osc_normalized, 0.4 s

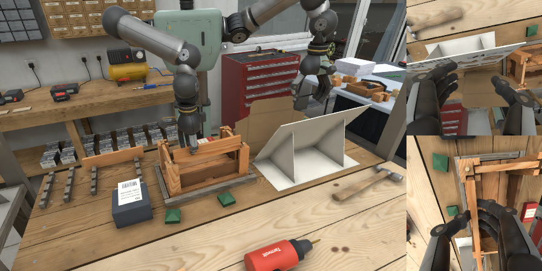R 595 -37 1054, -6 0 -100, -97 -25 6, 6, tips 0 -12 144, 23 11 146, 0 11 147, -23 12 146. L 542 385 1190, 0 0 -100, 0 -100 0, 64, tips 0 42 145, 23 -40 147, 0 -40 147, -23 -40 147. Base. Camera 1257 -44 1498, -86 7 -51, 10 99 -4

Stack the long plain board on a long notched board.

[0.001, 0.001, -0.014, 0.000, 0.000, 0.000, 1.00, 0.000, 0.000, 0.000, 0.000, 0.000, 0.000, 0.000, 0.000, 0.000, 0.000, 0.000, 0.000, 0.000, 0.000, 0.000, 0.000, 0.000, 0.000, -0.01, 0.000, 0.000, 0.000, 0.000, 0.000, 0.000, 0.000, 0.000, 0.000, 0.000, 0.000, 0.000, 0.000, 0.000, 0.000]
